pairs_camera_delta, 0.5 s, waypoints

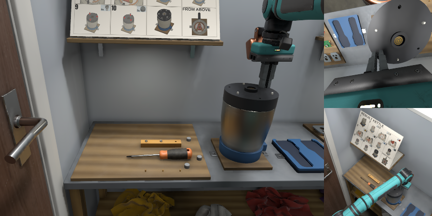R 317 -75 717, -3 91 40, -99 3 -13, 8. Base. Camera 451, 3 -91 -41

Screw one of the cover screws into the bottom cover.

position x=+0 y=+0 z=+0 rotation rx=-1.9 ry=+61.9 rz=+27.3 grip=-8
